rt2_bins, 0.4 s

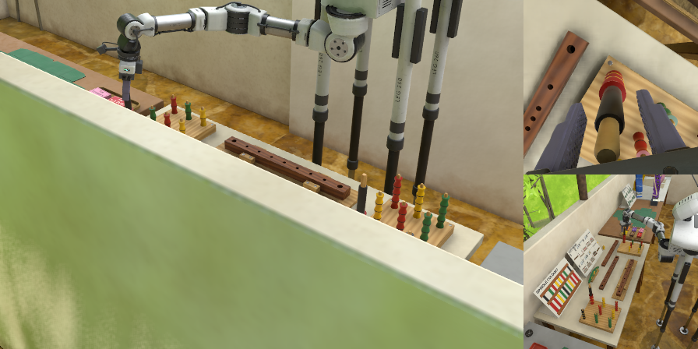R 711 -513 188, 12 -12 -99, -70 -71 0, 48. Base. Camera 1873 991 1139, -64 -52 -57, -63 78 0

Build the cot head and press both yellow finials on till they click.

0 128 128 128 128 128 128 246 128 128 128
